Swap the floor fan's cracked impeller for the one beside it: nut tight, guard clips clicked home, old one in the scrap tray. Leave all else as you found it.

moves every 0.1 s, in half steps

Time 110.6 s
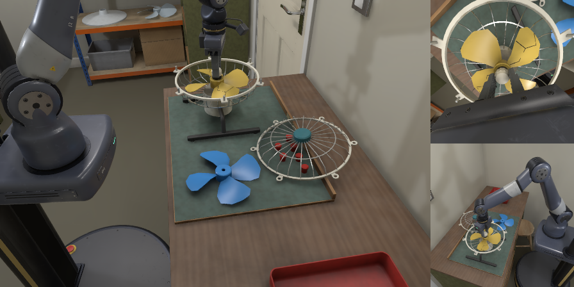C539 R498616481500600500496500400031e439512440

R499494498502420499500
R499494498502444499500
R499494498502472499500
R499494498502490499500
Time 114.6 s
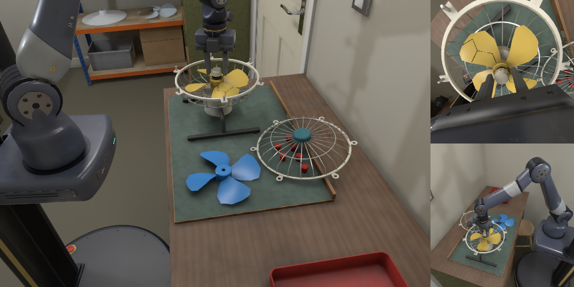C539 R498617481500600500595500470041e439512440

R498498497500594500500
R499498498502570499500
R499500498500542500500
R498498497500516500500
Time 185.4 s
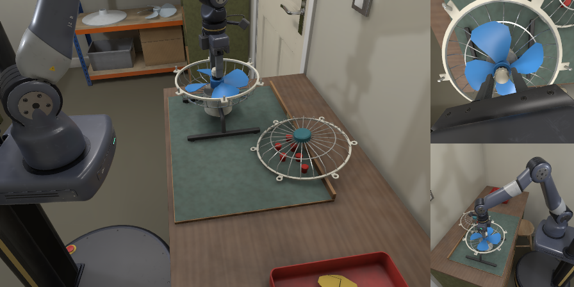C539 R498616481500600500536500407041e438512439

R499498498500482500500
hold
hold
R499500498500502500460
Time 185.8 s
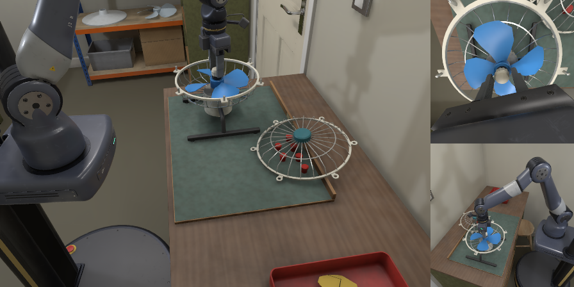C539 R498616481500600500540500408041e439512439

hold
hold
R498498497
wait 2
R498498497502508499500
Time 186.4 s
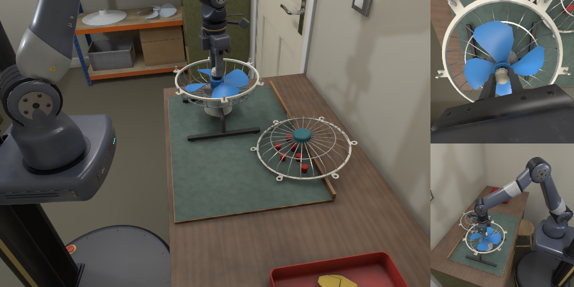C539 R498616481499600500539500408030e439512440

R498500497500524500500
R498502497500550500500
R498502497500580500500
R498502497500600500500
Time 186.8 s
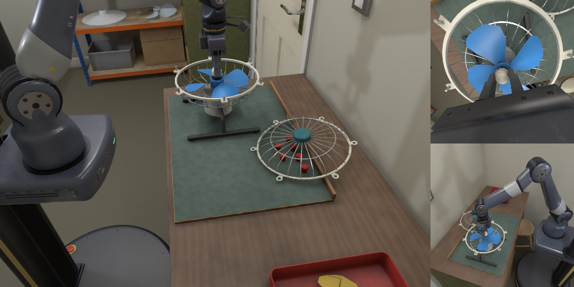C539 R498616481500600500504500400030e438512439

R498502497500606500500
R498502497501608502500
R498502497501608502500
R498502497501608502500
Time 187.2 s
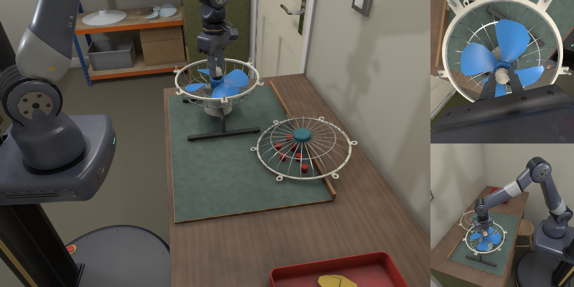C539 R498616481500600500432500426030e438512439

R498502497500608500500
R498502497500606500500
R499502498501608502500
R499500498501608502500
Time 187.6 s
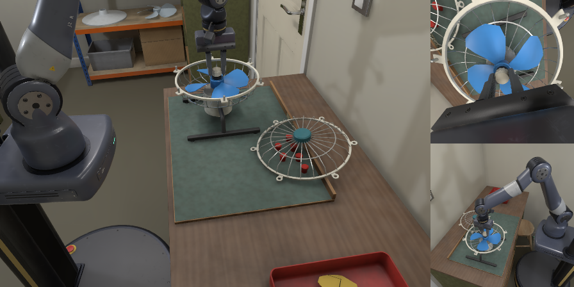C539 R498616481500600500400500497029e438512439

R499500498500608500500
R499500498500608500500
R499500498501608502500
R499500498501606502500
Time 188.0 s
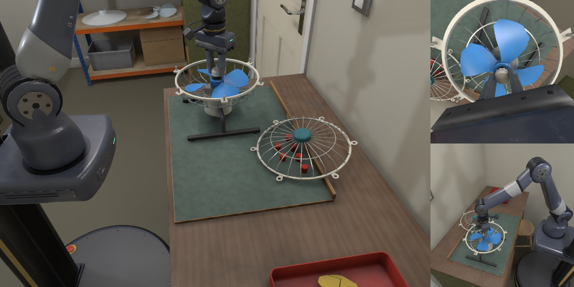C539 R498616481500600500428500570029e438512439

R499500498501606502500
R499500498501606502500
R499500498500608500500
R498500497502608499500
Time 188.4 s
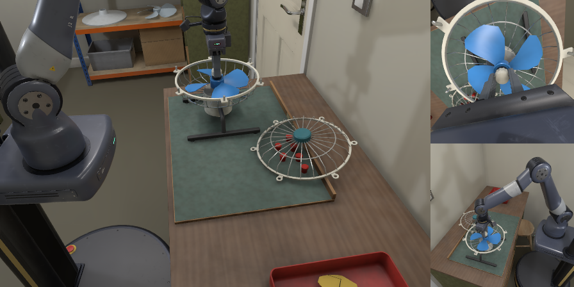C539 R498616481500600499499501600029e438512440

R498500497502606499500
R498500497501606502500
R498500497501606502500
R498500497500608500500
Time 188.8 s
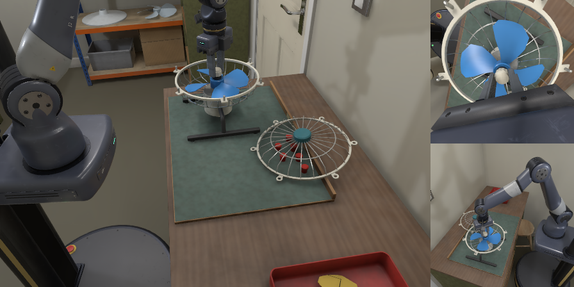C539 R498616481500600500571500570029e439512440

R498500497500606500500
R498500497500608500500
R498500497500606500500
R498500497500606500500
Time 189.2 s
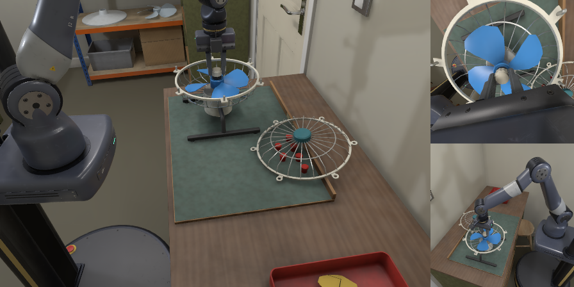C539 R498616481500600500600500499029e439512440

R498500497500606500500
R498500497500592500500
R498500497500570500500
R498500497500542500500
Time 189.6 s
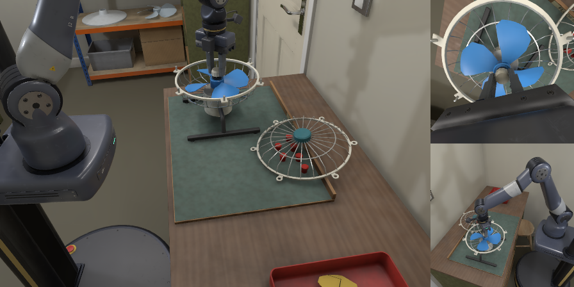C539 R498617481500600500578500437029e439512440

R498500497500518500500
hold
hold
R498500497500498500511
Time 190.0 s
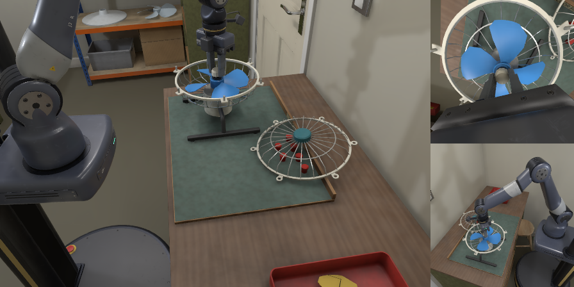C539 R498617481500600500572500431029e439512440

hold
hold
hold
R499496498500498500500
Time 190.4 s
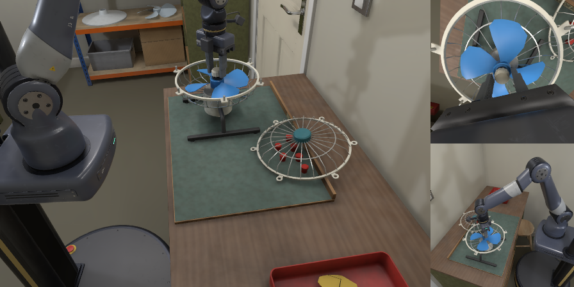C539 R498617481500600500573500431040e439512440

R499496498500484500500
R499496498500464500500
R499498498500434500500
R499498498502408499500
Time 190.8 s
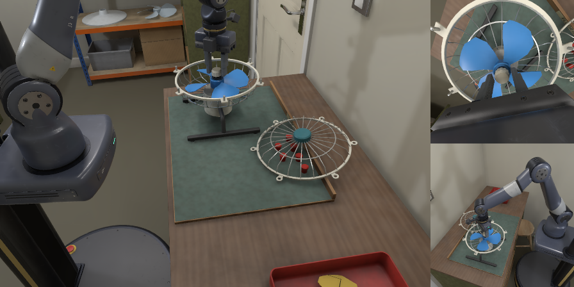C539 R498616481500600500593500462040e439512440

R498498497502396499500
R498498497500394500500
R499498498499392498500
R497500499499392498500
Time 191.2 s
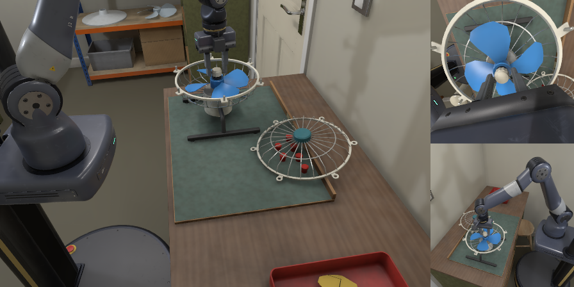C539 R498616481500600500592500539040e438512439

R496498497500394500500
R499498498500394500500
R501498497500396500500
R499498498500394500500
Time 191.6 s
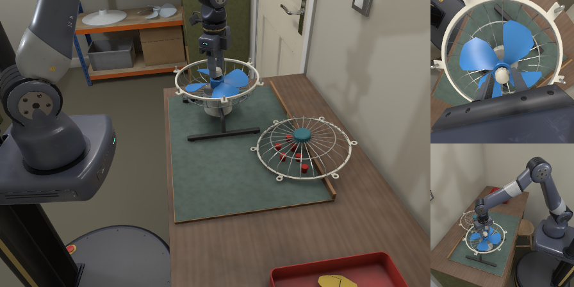C539 R498616481500600500537500593040e438512439

R499498498500392500500
R499498498500394500500
R498500497500394500500
R498500497500394500500
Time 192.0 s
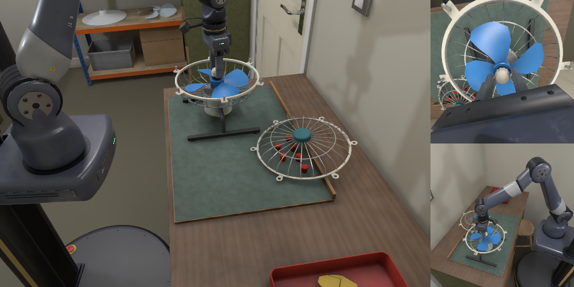C539 R498616481500600500460500591040e439512439

R499498498499394498500
R499498498499392498500
R497498499500394500500
R499498498500394500500
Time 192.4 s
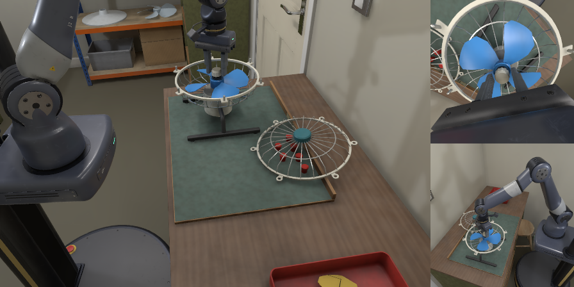C539 R498616481500600500406500535040e438512440

R499498498500394500500
R498498497500394500500
R498500497500392500500
R498500497502394499500
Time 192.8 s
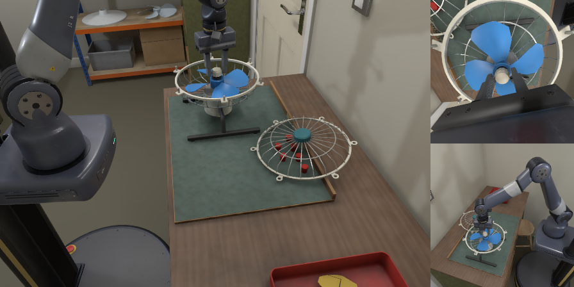C539 R498616481500600500410500457040e439512439

R499498498502394499500
R499498498499394498500
R499498498499392498500
R499498498500392500500
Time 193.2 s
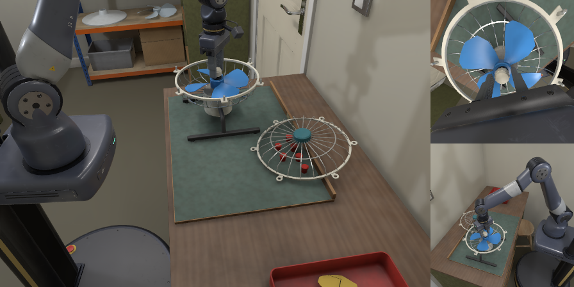C539 R498616481500600500467500406040e438512439

R499498498500394500500
R498498497500398500500
R498498497500420500500
R499498498502444499500
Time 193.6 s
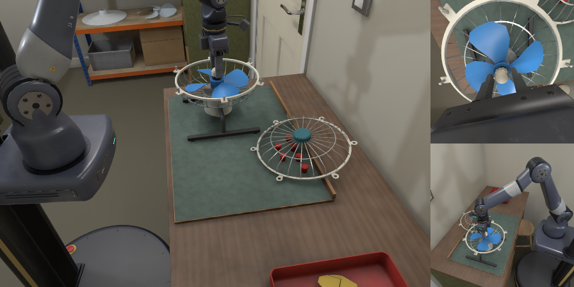C539 R498616481499600500532500405040e439512439

R499500498502472499500
hold
hold
R499498498500500500460
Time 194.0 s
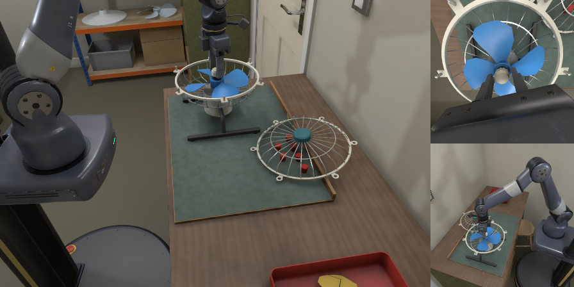C539 R498616481500600500540500408040e439512439

hold
hold
hold
R498498497500502500500
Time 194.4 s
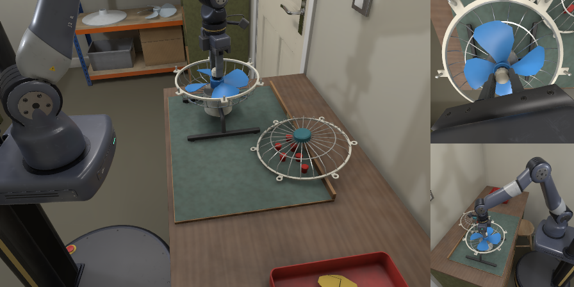C539 R498616481500600500540500408031e439512439

R498500497500516500500
R498502497500536500500
R498502497500566500500
R498502497500592500500
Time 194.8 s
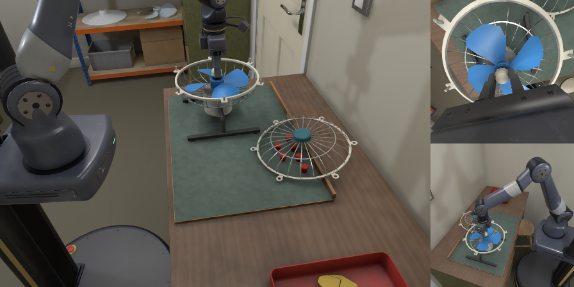C539 R498616481500600500504500400031e439512439

R498502497500606500500
R498502497500608500500
R498502497501606502500
R498502497501606502500
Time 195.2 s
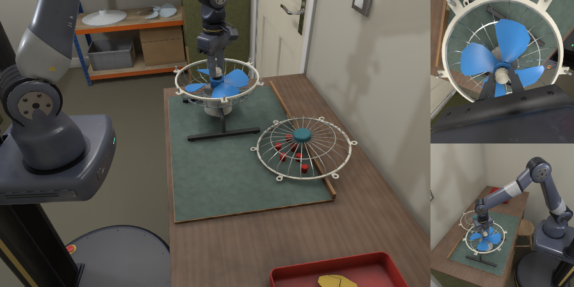C539 R498616481500600500432500426031e438512439

R498502497501608502500
R498502497500608500500
R498502497501608502500
R498502497501606502500
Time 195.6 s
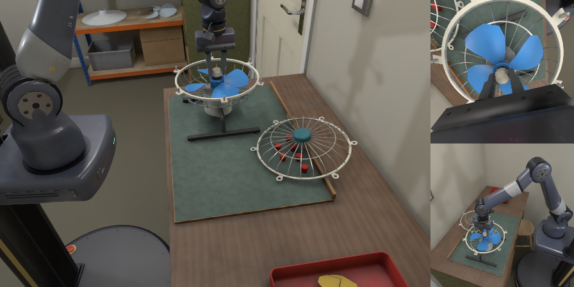C539 R498617481500600500400500497031e438512439

R498502497500606500500
R498502497501608502500
R498502497501608502500
R498502497501608502500
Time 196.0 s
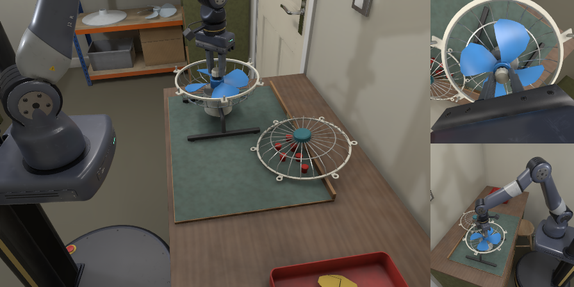C539 R498617481501600500428501569031e438512439

R498502497501608502500
R498502497501606502500
R498502497501608502500
R498502497503608501500
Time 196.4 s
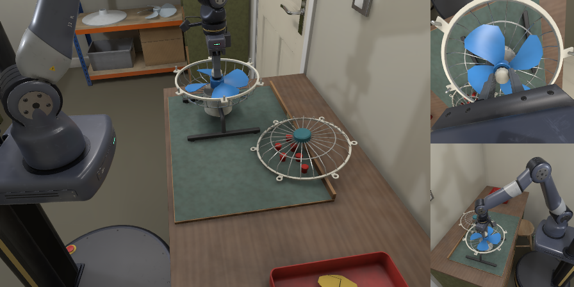C539 R498617481501600499499501600031e438512440

R498502497503606501500
R498500497503608501500
R498500497503608501500
R498500497503608501500
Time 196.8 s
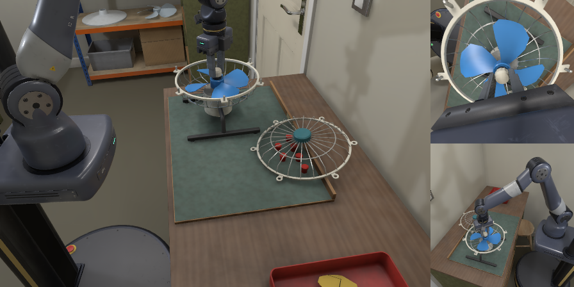C539 R498617481500600500570500571031e438512440

R498500497503608501500
R498500497500608500500
R498500497500608500500
R498500497500608500500
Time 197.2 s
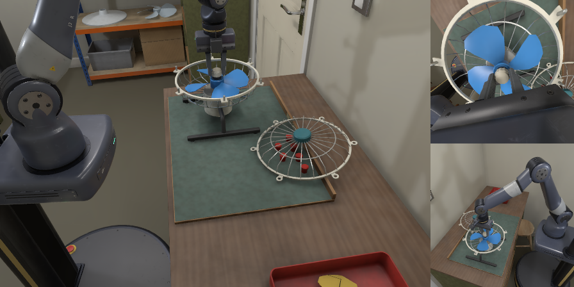C539 R498617481500600500600500499031e439512440

R498500497500606500500
R498500497500602500500
R498500497500582500500
R498500497500556500500
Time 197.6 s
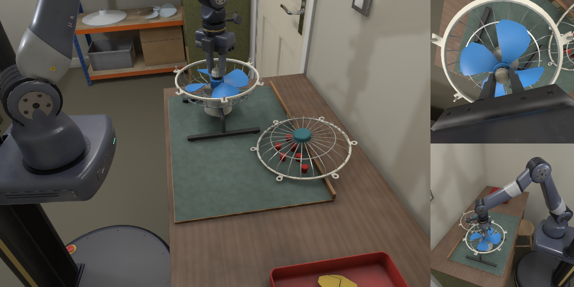C539 R498617481500600500578500438031e439512440

R498500497500530500500
hold
hold
R498500497500500500510
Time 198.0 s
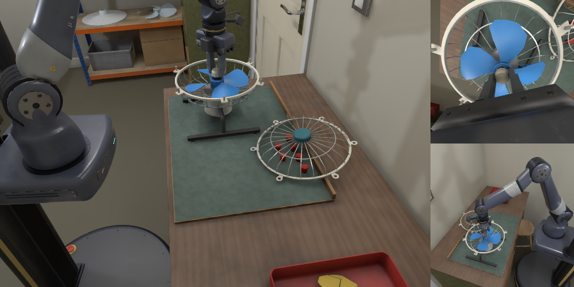C539 R498617481500600500572500431031e439512440

hold
hold
hold
R500498500500496500500
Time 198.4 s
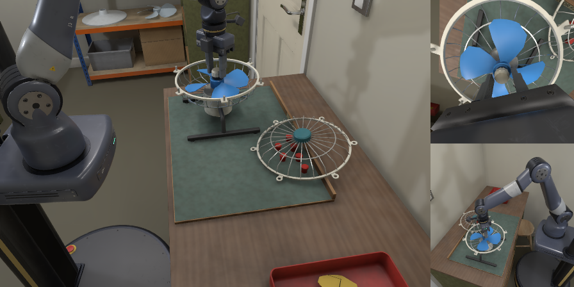C539 R498617481500600499573500431041e439512440

R499498498500482500500
R499496498500464500500
R497496499502434499500
R499498498502408499500
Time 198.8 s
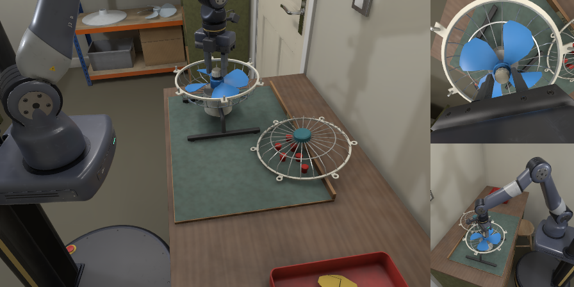C539 R498617481500600500593500462041e438512440

R498498497500396500500
R498498497500394500500
R499498498500394500500
R499500498500392500500
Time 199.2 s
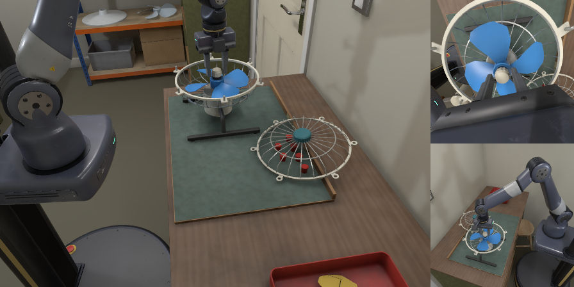C539 R498617481500600500592500539041e439512439

R499500498500392500500
R499498498500394500500
R498498497499394498500
R498498497499394498500
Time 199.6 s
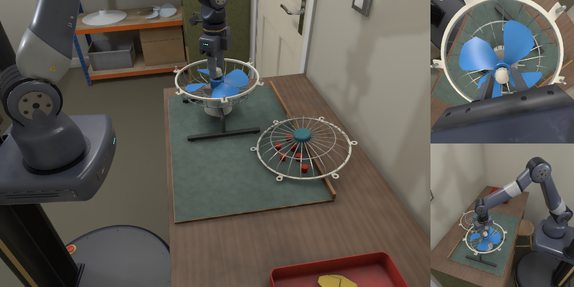C539 R498617481500600500537500593041e439512440

R497498499500394500500
R499498498500394500500
R499500498500394500500
R499498498500392500500
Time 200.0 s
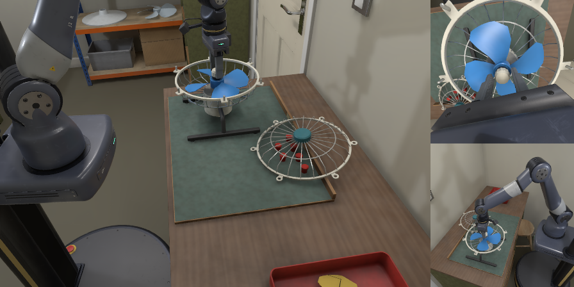C539 R498617481500600500459500591041e439512440

R499498498500392500500
R498498497500394500500
R498498497500394500500
R499498498500394500500
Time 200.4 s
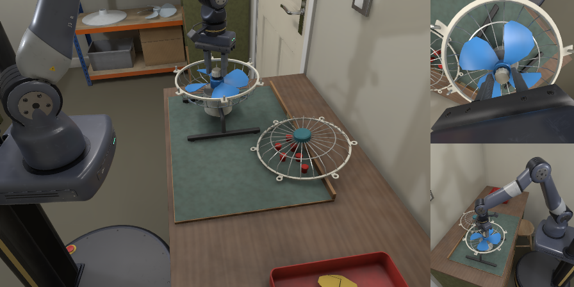C539 R498617481500600500406500535041e439512440

R499498498502394499500
R499500498502394499500
R498498497499394498500
R499498498499392498500
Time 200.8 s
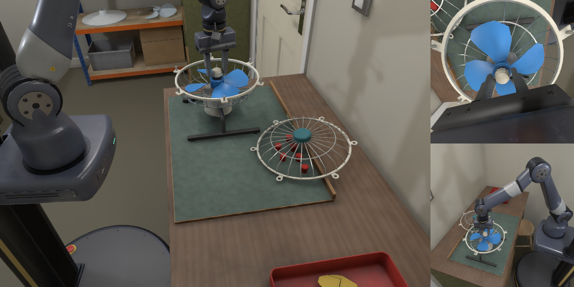C539 R498617481500600500410500457041e439512439

R499498498499392498500
R499500498500394500500
R496500497500394500500
R498498497500394500500
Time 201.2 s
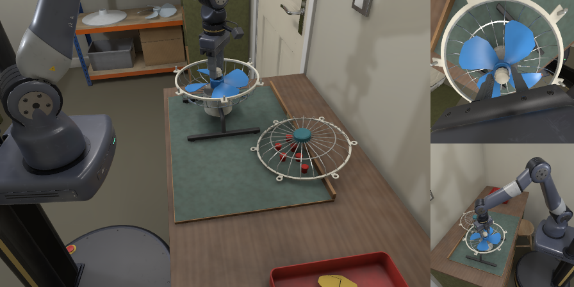C539 R497617481500600500467500406041e439512440

R499498498500394500500
R499498498502398499500
R499498498502420499500
R498498497499444498500
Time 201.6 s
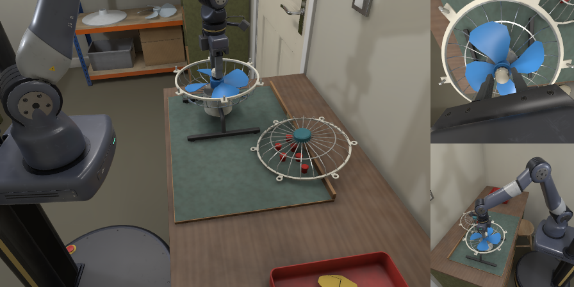C539 R498617481500600500532500405041e439512439

R499498498500472500500
R499498498500492500500
hold
R498500497500500500460
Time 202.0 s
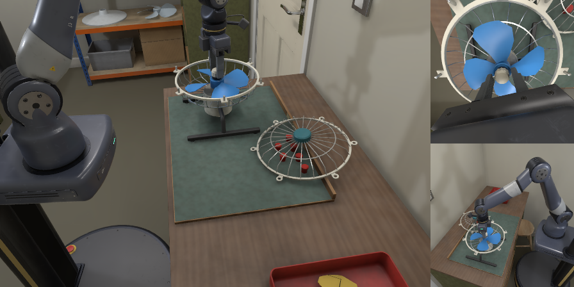C539 R498617481500600500540500408041e439512440

hold
R499498498
hold
R499498498500502500500
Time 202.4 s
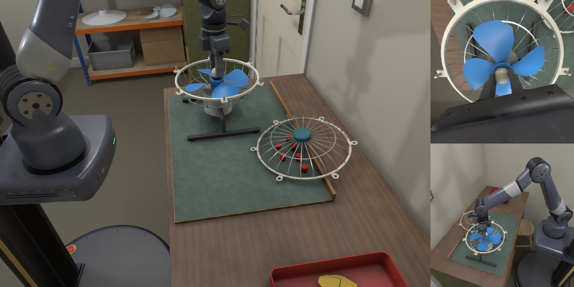C539 R498617481500600500540500408029e439512440

R499500498500516500500
R499502498500536500500
R499502498500566500500
R499502498500592500500
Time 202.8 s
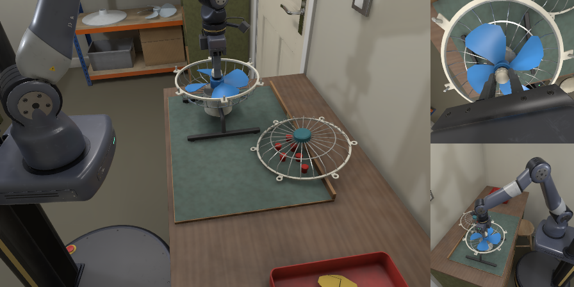C539 R497617481500600500505500400029e439512440

R499502498500606500500
R499502498500608500500
R498502497500608500500
R498502497500608500500
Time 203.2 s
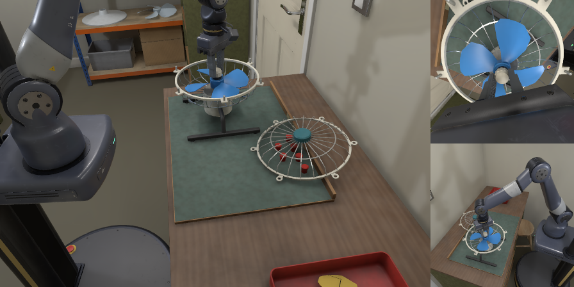C539 R498617481500600500432500426029e439512440

R498502497500606500500
R498502497500608500500
R498502497500608500500
R498502497502610499500
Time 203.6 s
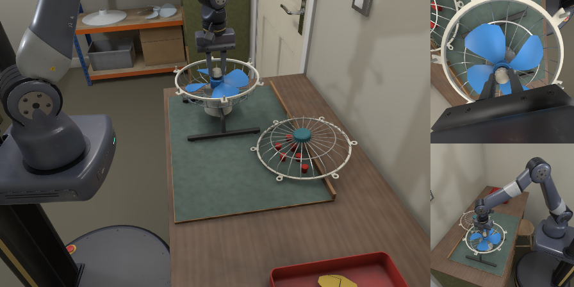C539 R498617481500600500400500497029e439512440

R498502497502608499500
R498502497500606500500
R498502497501608502500
R498500497501608502500
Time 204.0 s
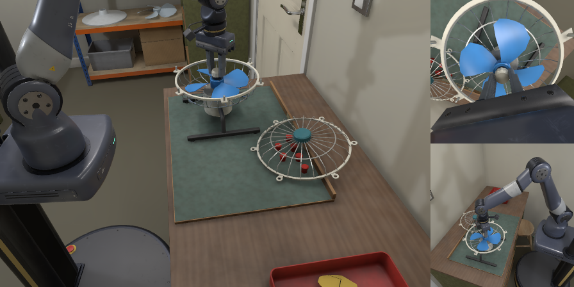C539 R498617481500600500428500569029e439512440

R498500497501608502500
R498500497501608502500
R498500497501608502500
R498500497501606502500
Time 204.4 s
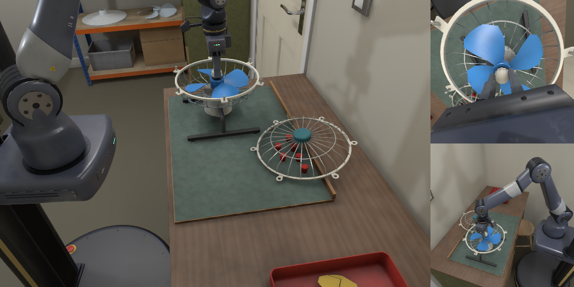C539 R498617481500600499499501600029e439512440

R498500497503606501500
R496500497503608501500
R496500497503606501500
R498500497503606501500
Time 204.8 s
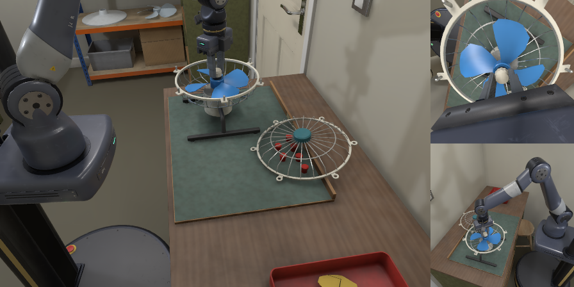C539 R498617481500600499571500571029e439512440

R498500497503606501500
R499500498503606501500
R499500498502608499500
R499500498502608499500
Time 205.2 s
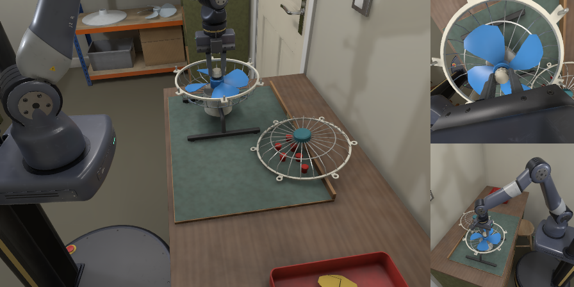C539 R498617481500600499600500500029e439512440

R499500498502606499500
R499500498502604499500
R499500498502582499500
R499500498502554499500
